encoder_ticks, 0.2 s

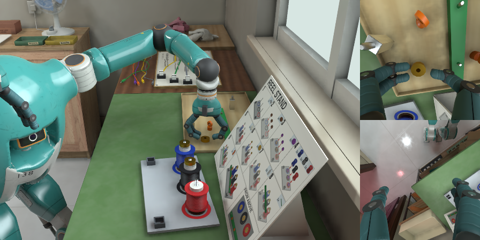R joints 163 85 -84 111 132 -111 -23, 379 -223 280, 0 0 -100, 0 100 0, 126, tips 0 -75 146, 12 74 147, -12 74 147. L joints 115 97 -82 105 -79 83 54, 504 377 16, 1 0 -100, 94 33 1, 37, tips 0 28 130, 12 -27 131, -12 -27 130. Torso joints 293. Base. Camera 1009 -551 628, -49 74 -46, 84 54 -2
3905,3020,1098,3314,3547,790,1790,126,0,-75,146,12,74,147,-12,74,147,3358,3148,1115,3243,1148,2991,2658,37,0,28,130,12,-27,131,-12,-27,130,293,0,0,2048

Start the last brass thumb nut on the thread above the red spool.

3905,3020,1098,3314,3547,790,1790,126,0,-75,146,12,74,147,-12,74,147,3357,3150,1116,3248,1148,2991,2661,37,0,28,130,12,-27,131,-12,-27,130,292,0,0,2048
